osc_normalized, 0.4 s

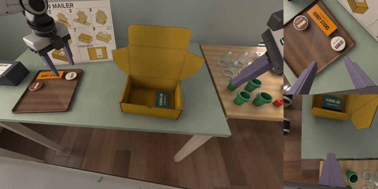R 462 -252 189, 18 13 -98, 98 -3 17, 0. L 513 409 121, 6 19 -98, 94 -33 0, 72. Base. Head 8 53. Camera 144 11 482, 60 9 -80, 15 -99 0

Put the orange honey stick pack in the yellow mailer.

[0.000, 0.000, 0.000, 0.000, 0.000, 0.000, 1.00, 0.192, 0.633, -0.060, 0.003, -0.012, 0.678, -0.12, 0.000, 0.000, 0.000, 0.000, 0.000]
